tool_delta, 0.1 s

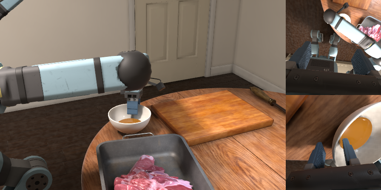R -38 588 1122, -4 96 -29, -12 -29 -95, 42. L -40 139 1145, 0 100 0, 39 0 -92, 94. Camera 634, 0 43 91, 100 1 0

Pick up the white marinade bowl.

R500500499 L500500500
